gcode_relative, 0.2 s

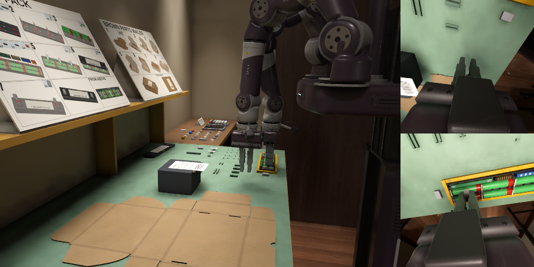R 231 -121 34, 0 0 -100, 0 -100 0, 11. L 305 53 57, 0 0 -100, -100 1 0, 13. Base. Camera 226 1053 384, 23 -95 -21, -97 -23 1

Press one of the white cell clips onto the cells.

T1 G91 G1 X0.1 Y0.3 Z-5.6 A0.0 B0.0 C0.0 S0.0
